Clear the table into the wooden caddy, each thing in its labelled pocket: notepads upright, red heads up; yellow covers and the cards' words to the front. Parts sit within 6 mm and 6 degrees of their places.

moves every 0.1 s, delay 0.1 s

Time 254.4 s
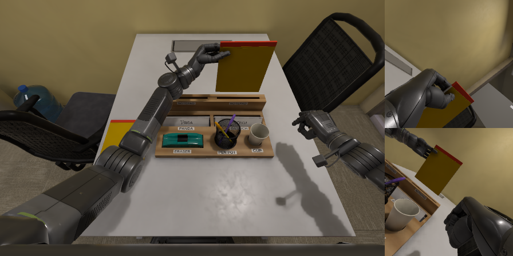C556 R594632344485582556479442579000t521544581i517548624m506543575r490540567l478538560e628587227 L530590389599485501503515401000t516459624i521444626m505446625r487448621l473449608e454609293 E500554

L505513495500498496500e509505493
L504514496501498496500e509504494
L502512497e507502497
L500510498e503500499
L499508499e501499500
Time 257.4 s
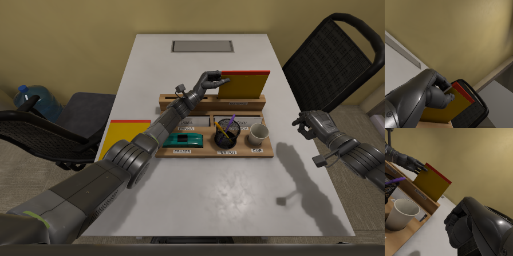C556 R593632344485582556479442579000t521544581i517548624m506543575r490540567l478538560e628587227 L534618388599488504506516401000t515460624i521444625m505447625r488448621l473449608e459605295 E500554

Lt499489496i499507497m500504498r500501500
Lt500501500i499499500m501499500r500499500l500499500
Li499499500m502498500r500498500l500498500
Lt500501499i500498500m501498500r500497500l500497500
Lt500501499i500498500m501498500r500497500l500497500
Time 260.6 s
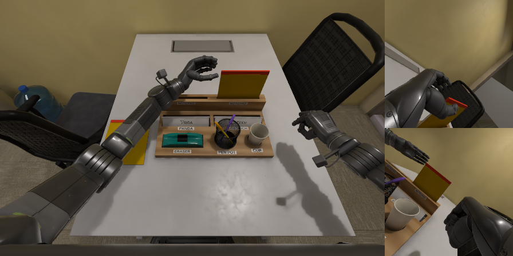C556 R594632344485582556479442579000t521544581i517548624m506543575r490540567l478538560e628587227 L519605387600494498499519402049t515485624i521421625m504421625r488421621l472418609e438608295 E500554

L463510495505512515500
L462513494504512517500
L464512493503511518500
L464512494501510519500
L466512494500509519500
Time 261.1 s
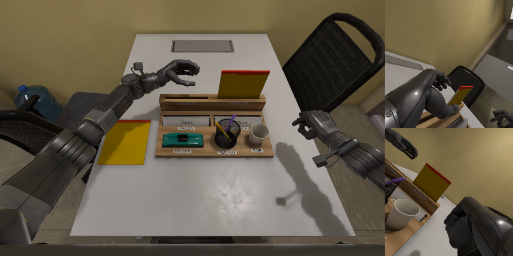C556 R594632344485582556479442579000t521544581i517548624m506543575r490540567l478538560e629587227 L501611383595523478473523406049t515485624i521421625m504421625r488421621l472418609e423599299 E500554

L466512494500507519500
L467512493499506520500
L468511493498504520500
L469510493498503520500
L468511493497501521500
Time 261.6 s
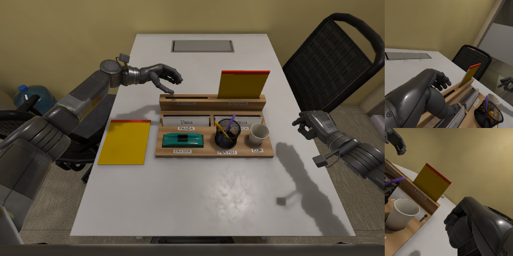C556 R594632344485582556479442579000t521544581i517548624m506543575r490540567l478538560e629587227 L483619380578553467456508411049t515485624i521421625m504421625r488421621l472418609e412589301 E500554

L469511493497500521500
L470511494497498521500
L471511494498497520500
L471511493498496520500
L471511493498495520500
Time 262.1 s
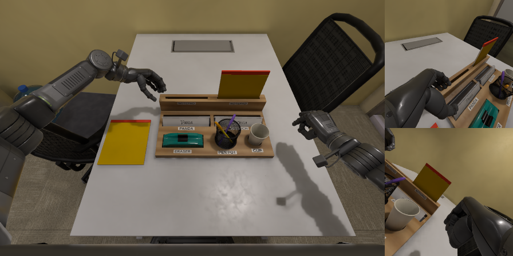C556 R594632344485582556479442579000t521544581i517548624m506543575r490540567l478538560e629587227 L466627377554576464458487410049t515485624i521421625m504421625r488421621l472418609e402579300 E500554

L472510493499493520500e485481497
L472511493499492520500e487481497
L473511493499492519500
L474512494500492519500
L476514494500492517500
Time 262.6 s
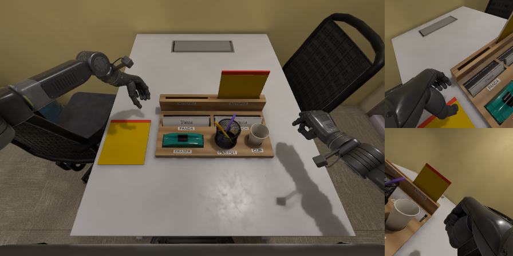C556 R594632344485582556479442579000t521544581i517548624m506543575r490540567l478538560e629587227 L451634374528590467477473406049t515485624i521421625m504421625r488421621l472418609e394571298 E500554

L479516495500492515500
L484518496501493511500
L489519497501496508500
L494516498500498504500
L498511499
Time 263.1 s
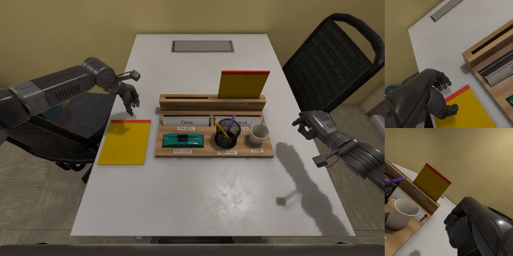C556 R594632344485582556479442579000t521544581i517548624m506543575r490540567l478538560e629587227 L440643372509595471496471404049t515485624i521421625m504421625r488421621l472418609e393570298 E500554

L499506499
hold
hold
L500499500
L500500500
L500507500
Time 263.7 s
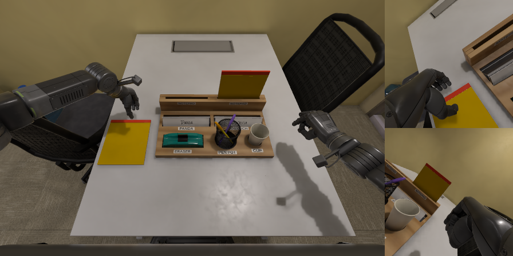C556 R594632344485582556479442579000t521544581i517548624m506543575r490540567l478538560e629587227 L440646371508595471497471404049t515485624i521421625m504421625r488421621l472418609e394571298 E500554

L500516499
L500525499
L499528499e507510502
L498523496
L498514493
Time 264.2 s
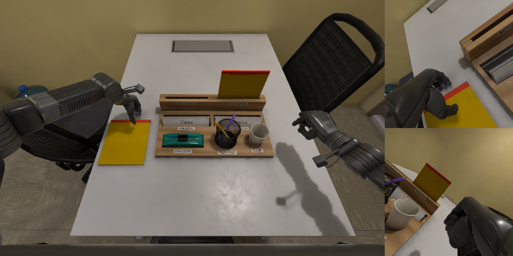C556 R594632344485582556479442579000t521544581i517548624m506543575r490540567l478538560e629587227 L440657371508595470497471404049t515485624i521421625m504421625r488421621l472418609e396575298 E500554

L495507484
L493503474
L491500465
L490500459
L489500456
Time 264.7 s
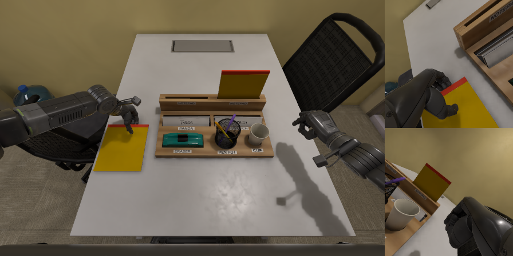C556 R594632344485582556479442579000t521544581i517548624m506543575r490540567l478538560e629587227 L437659359508595471497471404050t515485624i521421625m504421625r488421621l472418609e390576292 E500554

L490500457m501500500
L490501457e478492474
L490500457
L490500457
L490500458
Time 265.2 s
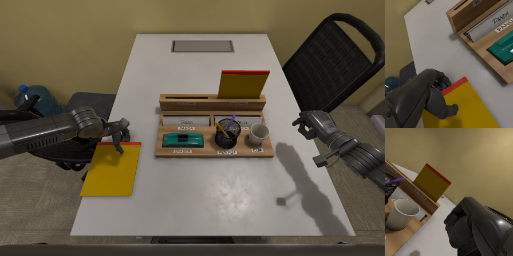C556 R594632344485582556479442579000t521544581i517548624m506543575r490540567l478538560e629587227 L432659337508595471497471404050t515486624i521421625m505421625r488421621l472418609e377573278 E500554

L490500458
L490501458m499500501
L490501458
L489501458
L490501458
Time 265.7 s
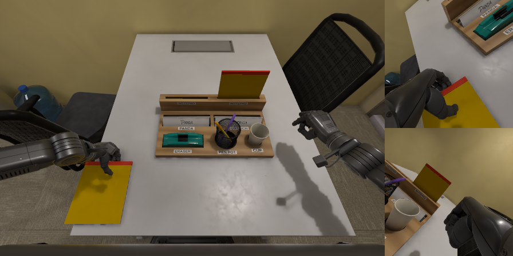C556 R594632344485582556479442579000t521544581i517548624m506543575r490540567l478538560e629587227 L427659315508596472497472404050t515486624i521421625m504420625r488421621l472418609e369569263 E500554

L491501460
L493501470
L495500481
L498497494
L499491503498500500500
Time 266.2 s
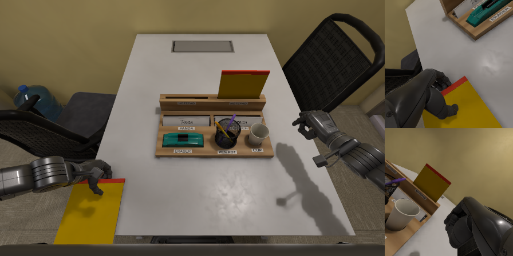C556 R594632344485582556479442579000t521544581i517548624m506543575r490540567l478538560e629587227 L423659300509595471497471404050t515486624i521421625m504420626r488421621l472418609e364563251 E500554

L497479506496497499500
L493470501492493497500m500500499
L486465493486487494500
L480465488481482491500
L476470485477479489500
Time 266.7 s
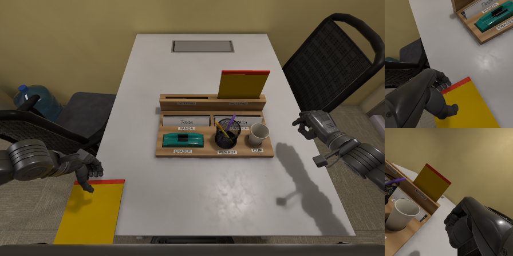C556 R594632344485582556479442579000t521544581i517548624m506543575r490540567l478538560e629587227 L419646298519589459508457410050t515486624i521421625m504421625r488421621l472418609e363557246 E500554

L475478484476478488500
L474485482475477487500
L473489481475476487500
L473493481477476486500
L473496481478476485500
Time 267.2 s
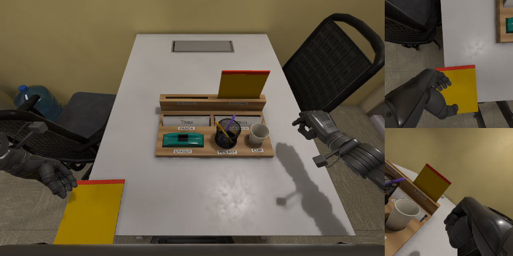C556 R594632344485582556479442579000t521544581i517548624m506543575r490540567l478538560e629587227 L407635288557558442525421445050t515486624i521421625m504420625r488421621l472418609e362550237 E500554

L471501482480475484500
L470506486481474484500
L469512495484474485500
L470516504487475486500
L472525511490477488500
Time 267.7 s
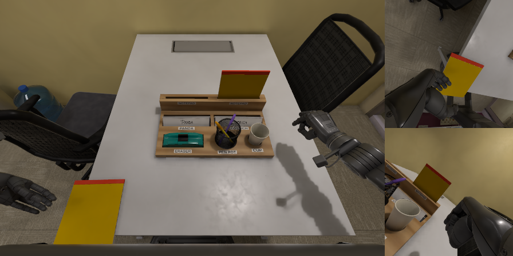C555 R594632344485582556479442579000t521544581i517548624m506543575r490540567l478538560e629587227 L393637282591521464516402485050t515486624i521421625m504420625r488421621l472418609e362550236 E500554

L477533516493481490500
L481540520495485493500e508537539
L484544521497487495500e513544538
L489541521498489497500e516547529
L496537515498491497500e518547518
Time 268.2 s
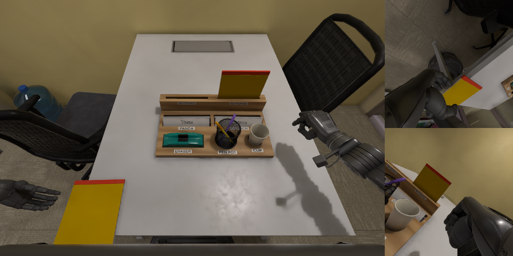C556 R594632344485582556479442579000t521544581i517548624m506543575r490540567l478538560e629587227 L383655292600503491503400498050t515486624i521421625m504420625r488421621l472418609e366567253 E500554

L503524510498494498500e513531508
L508512505499496499500
L507503502
hold
hold
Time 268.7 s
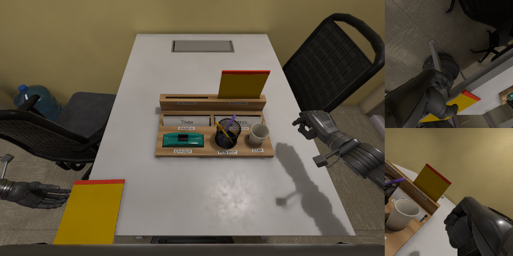C556 R594632344485582556479442579000t521544581i517548624m506543575r490540567l478538560e629587227 L384664296600500499500400500050t515486624i521421625m504420625r488421621l472418609e371581258 E500554

hold
hold
L500499501
L501499502
L501500502
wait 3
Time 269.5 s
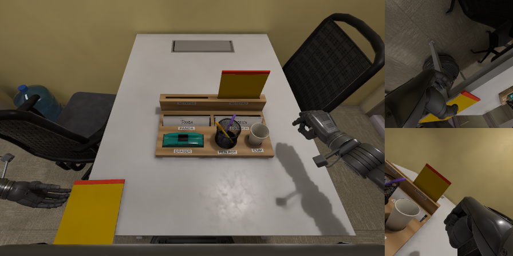C556 R594632344485582556479442579000t521544581i517548624m506543575r490540567l478538560e629587227 L384664296600500500500400500050t515486624i521421625m504420625r488421621l472418609e371581258 E500554

L506499500t500495500i500505500m500505500r500505500l500505500
L512499500500499500500
L518499499500498500500t500495500i500505500m500505500l500505500e494492488
L522499499500498500500t500496500i500505500m500504500r500504500l500505500e494492485
L523499500t500497500i500505500m500504500r500504500l500505500e495494487
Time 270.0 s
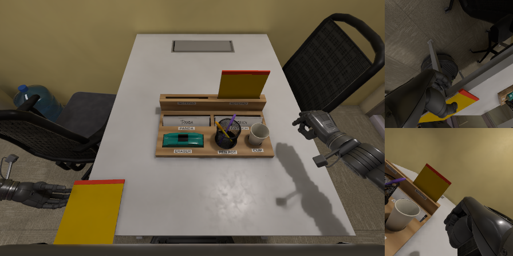C556 R594632344485582556479442579000t521544581i517548624m506543575r490540567l478538560e629587227 L390664296600500501500400500040t515481624i521426625m504426625r488425621l472424609e370579255 E500554

L521500501t500497500i500505500m500504500r500504500l500505500e497496491
L515500501t500497500i500505500m500504500r500504500l500505500e499498493
L510499501t500497500i500505500m500504500r500504500l500505500
Lt500496500i500505500m500504500r500504500l500505500
L502500501t500496500i500505500m500504500r500504500l500505500
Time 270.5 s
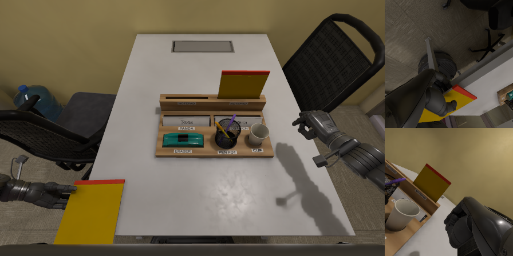C556 R594632344485582556479442579000t521544581i517548624m506543575r490540567l478538560e629587227 L398664296600500502500400500028t515476624i521434625m504432625r488432621l472432609e368577251 E500554

Lt500496500i500505500m500504500r500504500l500505500
Lt500496500i500505500m500504500r500504500l500505500
Lt500496500i500505500m500504500r500504500l500505500
Lt500496500i500505500m500505500r500504500l500505500
Lt500496500i500505500m500505500r500504500l500505500
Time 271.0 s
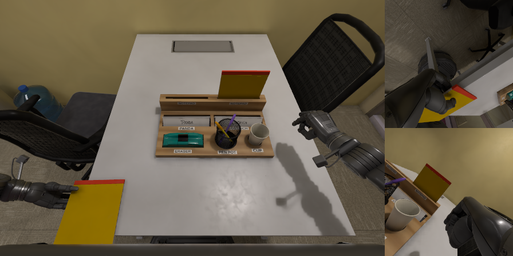C556 R594632344485582556479442579000t521544581i517548624m506543575r490540567l478538560e629587227 L398664296600500502500400500015t515470624i521442626m504439625r488438621l472440609e368577251 E500554

Lt500496500i500506500m500505500r500504500l500505500
Lt500496500i500501499m500505500r500504500l500505500
Lt500496500i500499499m500505500r500504500
Lt500496500m500505500r500504500
Lt500499500i499500500m500501500r500505500
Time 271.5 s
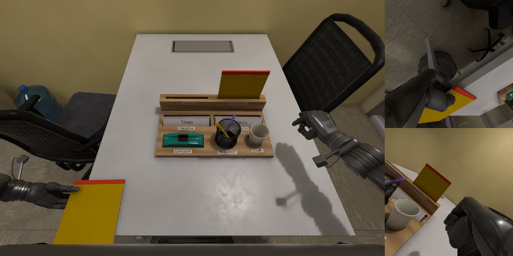C556 R594632344485582556479442579000t521544581i517548624m506543575r490540567l478538560e629587227 L398665296600500502500400500005t515465624i521445625m504446626r488445621l472447609e368577251 E500554

Lt501484494i499509497m501504497r500505500l500501499
Lt504468485i499517493m501508495r500504498l501502499
Lt506458475i499522489m501512493r501507497l501502499
hold
L500498501i498522489m500513493r501506497
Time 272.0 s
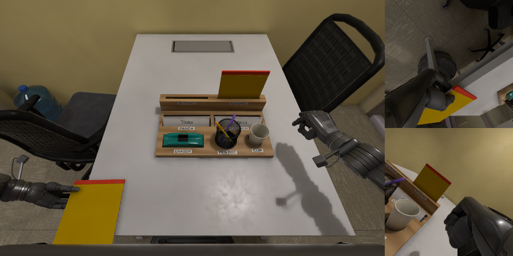C556 R594632344485582556479442579000t521544581i517548624m506543575r490540567l478538560e629587227 L398665296600500502500400499000t516462624i521447625m505447625r487447622l473448609e368577251 E500554

L500495501r501506497
L501491500i499523488l500501500
L502484501m504512494
L505477502500500500500
L512470504502502500500
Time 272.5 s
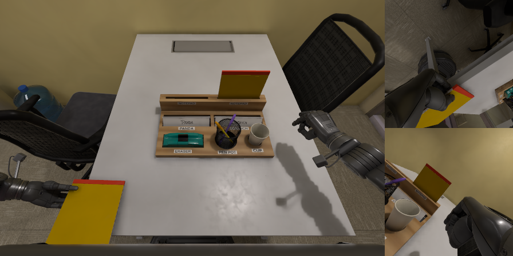C556 R594632344485582556479442579000t521544581i517548624m506543575r490540567l478538560e629587227 L399660296600500502500400499000t516461623i520446625m503447625r488449621l473449609e367574249 E500554

L520466506503504499500
L530466509505505499500
L538469513507506500500
L542472519509508500500
L543476524511508500500
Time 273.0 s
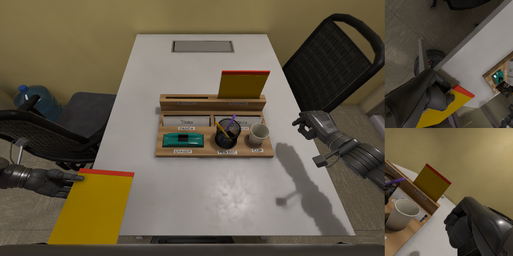C556 R594632344485582556479442579000t521544581i517548624m506543575r490540567l478538560e629587227 L413644300600501494500401490000t516461623i520446625m505447625r488449621l473449609e364563245 E500554

L542479530512508501500
L539480533513507502500t504461477i499524488r501504498l500501500
L537479537514506502500
L534477539515505501500
L531475539515503501500
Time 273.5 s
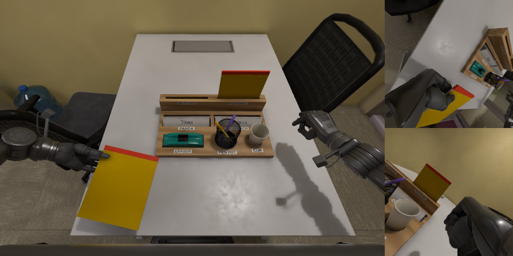C556 R594632344485582556479442579000t521544581i517548624m506543575r490540567l478538560e629587227 L433633316598507481500406466000t516462624i521447625m505447625r488449621l473450609e365566250 E500554

L530473538516502501500
L530472537517500500500
L529473536518499499500
L528474535518498499500
L527475534518498498500
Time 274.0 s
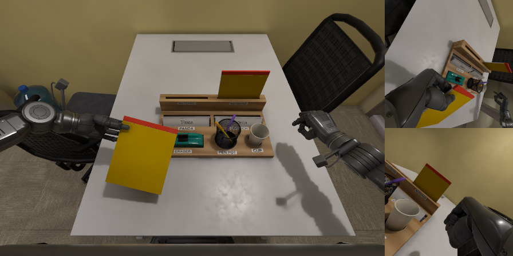C556 R594632344485582556479442579000t521544581i517548624m506543575r490540567l478538560e629587227 L449619335598513482500421438000t516462624i521447625m505448625r488449621l473450609e368571259 E500554

L526476531518497497500
L524477530519497496500
L523479529518497495500
L521481528518496495500
L520481527518496494500t503461477i498524487r500503499l500501500
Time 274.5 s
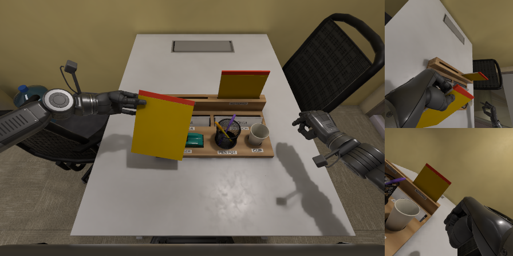C556 R594632344485582556479442579000t521544581i517548624m506543575r490540567l478538560e629587227 L463608352599512491499446416000t516462624i521447625m505448625r488449621l473450609e373577268 E500554

L518481527517496494500
L516482528517497493500
L514483529518497493500
L512483531518497493500
L509483532517497493500
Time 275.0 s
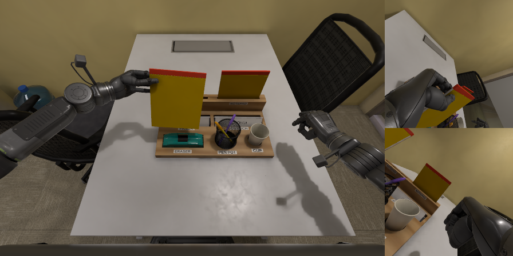C556 R594632344485582556479442579000t521544581i517548624m506543575r490540567l478538560e629587227 L472598367600502499499476403000t516462624i522447625m505448625r488449621l472450609e384591275 E500554

L505484533517498492500m500511494l501501500
L503484534517498492500
L502488533516498493500e545519522
L501491530514498494500e541510522
L499497522511499495500e533505518
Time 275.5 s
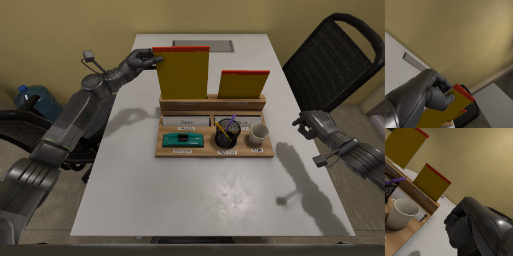C556 R594632344485582556479442579000t521544581i517548624m506543575r490540567l478538560e629587227 L474590384599489501501506400000t516462623i522447625m503448625r488449621l473451609e405605284 E500554

L499500514507499496500
L499504506503500498500
L499503502
L499502500501500499500
hold
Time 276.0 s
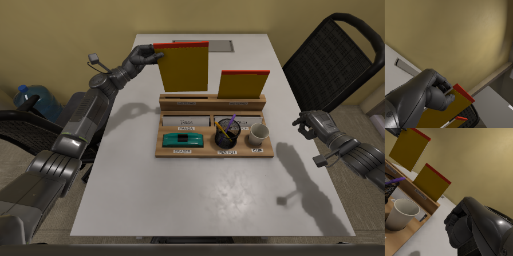C556 R594632344485582556479442579000t521544581i517548624m506543575r490540567l478538560e629587227 L474591390599485500502515401000t516462623i522447625m503448624r488449621l473451609e416607289 E500554

hold
hold
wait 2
L498498498
hold
L498499498
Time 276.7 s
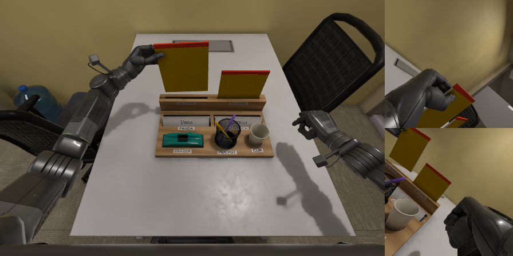C556 R594632344485582556479442579000t521544581i517548624m506543575r490540567l478538560e629587227 L474591390599485500502515401000t516462623i522447625m503448624r488449621l473451609e417607289 E500554

hold
hold
hold
L500503499499499499500t502461477i497525486m501510495
L500507499498499498500
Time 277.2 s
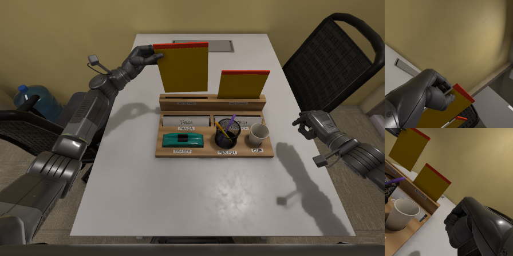C556 R594632344485582556479442579000t521544581i517548624m506543575r490540567l478538560e629587227 L474592389599485500502515401000t516462623i522447625m503448624r488449621l473451609e416607289 E500554

L501511499498499498500
L500512499
L500512499
L499509499
L498507499
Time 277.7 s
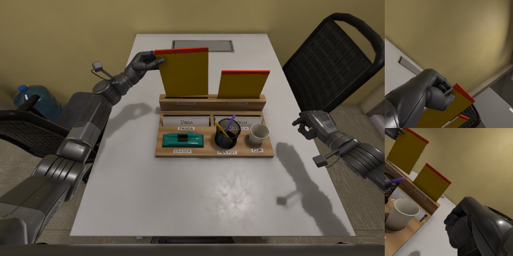C556 R594632344485582556479442579000t521544581i517548624m506543575r490540567l478538560e629587227 L474597389599483502504513401000t516462623i521447625m502448624r488450621l473451609e418609288 E500554

L497506500499500500500
L499505500499500502500
L501503499500500503500
L502501499501500503500
L503501499500500503500
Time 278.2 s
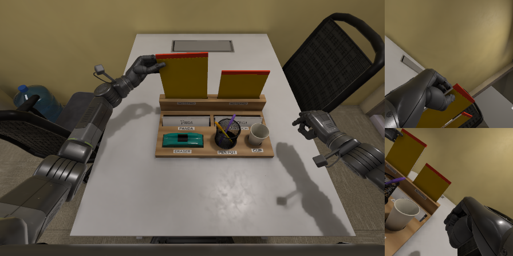C556 R594632344485582556479442579000t521544581i517548624m506543575r490540567l478538560e629587227 L474601389599486502504512401000t516462623i521447625m502448624r488450621l473451609e419609288 E500554

hold
Lt501461478r500502500l500501499
hold
hold
L500502500500500500500
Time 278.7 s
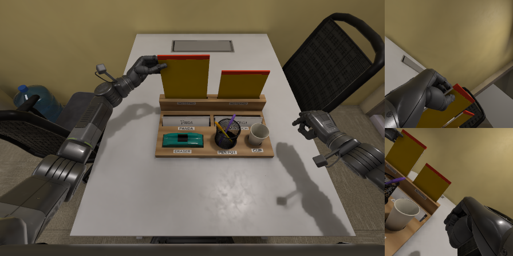C556 R594632344485582556479442579000t521544581i517548624m506543575r490540567l478538560e629587227 L476601389599489502503512401000t516462624i521447625m502448624r488449621l473451608e418609288 E500554

L501507500i498526485m503511494r501503499l500501500
L502514499501500501500
L502520499m502510495
L501523499m499508496r500503499
L500523499
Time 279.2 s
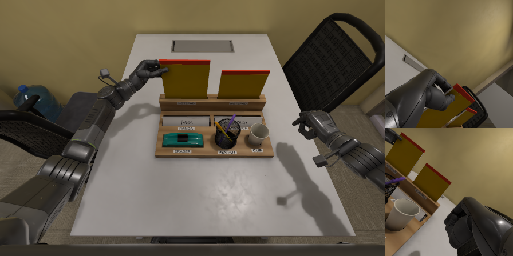C556 R594632344485582556479442579000t521544581i517548624m506543575r490540567l478538560e629587227 L476607389600491502503513401000t516462624i520447625m506448625r488450621l472452609e421610288 E500554

L498519500
L499515500m500509495
L499509500
L499505499
L499501499
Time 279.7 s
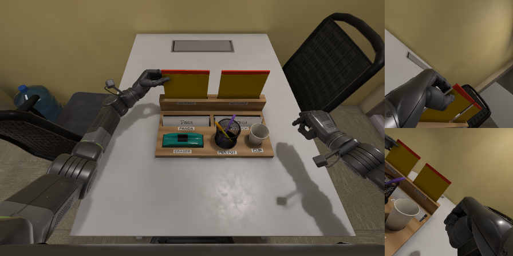C556 R594632344485582556479442579000t521544581i517548624m506543575r490540567l478538560e629587227 L477617389600490502503513401000t515462624i520447625m504448625r488450621l472452609e426610289 E500554

hold
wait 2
Lt500479491i500514494m501505498r500502499
Lt499500500i500501500m500501500r500501500
Lt500501500i500499500m500499500r500499500l500499500
Lt500501500i499498500m500498500r500498500l500498500
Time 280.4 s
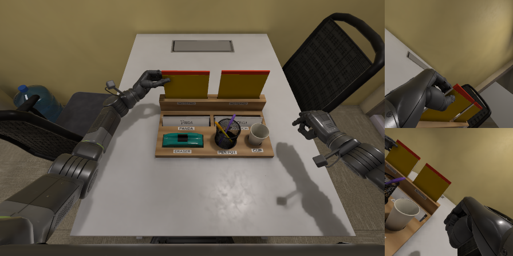C556 R594632344485582556479442579000t521544581i517548624m506543575r490540567l478538560e629587227 L477617389600490502503513401002t515464624i521446626m504448625r488450622l472452608e426611290 E500554

Lt500500499i499498499m500497499r500497500l500497500
Lt500501500i500498500m500497500r500497500l500496500
Lt500507500i500491500m500491500r501492499l499488501
Lt500510500i501489500m500488501r500486500l499486501
Lt500507500
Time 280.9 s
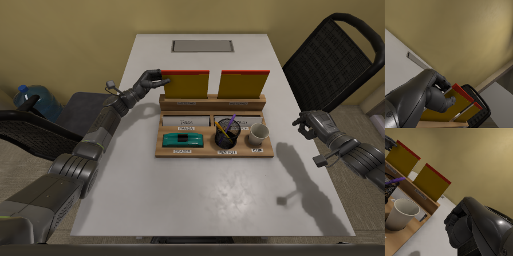C556 R594632344485582556479442579000t521544581i517548624m506543575r490540567l478538560e629587227 L477617389600490502503513401014t515469624i520439625m504440625r488443621l472442609e426610290 E500554

Lr499492501l501491500
Lr500497500
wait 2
Ll500499500
L498499500
L497498499
